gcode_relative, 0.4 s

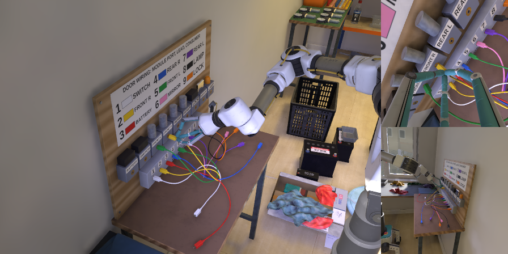R 696 -130 211, 76 -10 -64, -64 7 -77, 1, tips 0 -6 200, 6 3 200, -6 4 200. Base. Camera 269 869 1025, 29 -76 -58, -93 -36 0

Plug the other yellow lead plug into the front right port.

G91 G1 X6.3 Y-0.6 Z-3.8 A0.0 B0.0 C0.0 S0.0
M100 (thumb) 0.0 9.8 -4.1
M100 (index) -13.0 -6.9 -5.8
M100 (middle) 12.6 -7.5 -6.0
